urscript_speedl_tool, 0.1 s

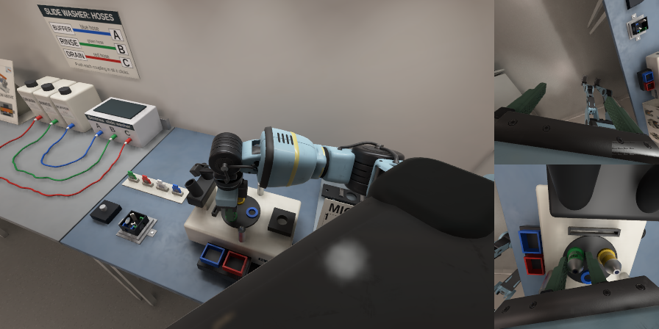R -44 530 365, 0 100 0, 8 0 100, 34. L -445 247 14, 0 100 0, 85 -1 53, 110. Base. Head -32 44. Camera 653, 0 69 72, 100 0 0

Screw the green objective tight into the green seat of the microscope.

speedl(in_tool([0.000, 0.000, 0.000, 0.00, 0.00, -1.90]), a=5) # right
rq_move(176) # right
speedl(in_tool([0.000, 0.000, 0.000, 0.00, 0.00, 0.00]), a=5) # left
rq_move(0) # left
set_base([0.000, 0.000, 0.00])
set_head([0.00, 0.00])
